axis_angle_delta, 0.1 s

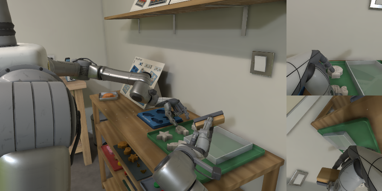R 538 -173 190, 76 27 60, 50 34 -79, 19, tips 15 28 133, 17 77 136, 7 49 68, -11 46 61. L 675 96 66, 17 -62 -77, -99 -9 -14, 38, tips 12 -13 134, 16 -89 135, 7 -47 80, -11 -44 71. Base. Camera 55 -554 480, 51 80 -31, 83 -55 -4

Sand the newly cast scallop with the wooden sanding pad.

right position: 0.0 0.0 0.0; rotation: 0.95 0.23 -0.22 0.1; gripper: 0.4; thumb: 1.2 3.1 -1.1; index: 0.4 -3.3 -1.1; middle: 0.0 0.0 0.1; ring: 0.0 0.0 0.0
left position: 0.8 0.3 0.2; rotation: -0.20 0.08 0.98 8.5; gripper: 4.7; thumb: -0.1 0.6 0.0; index: 0.0 -0.6 0.0; middle: 0.0 0.0 0.0; ring: 0.0 0.0 0.0
base: 0.0 0.0 0.0
